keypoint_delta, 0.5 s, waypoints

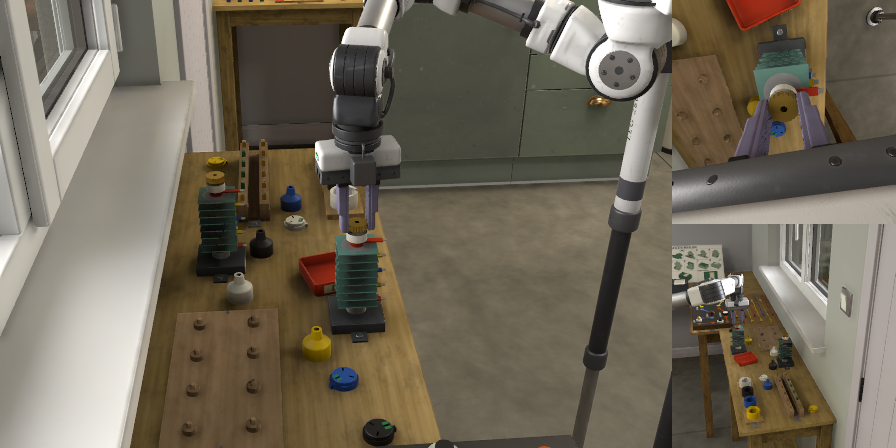R 30 567 1047, 0 100 0, 98 0 19, 27. Base. Camera 737, 0 48 88, 100 0 0

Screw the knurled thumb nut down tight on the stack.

R500500500490500498511500503
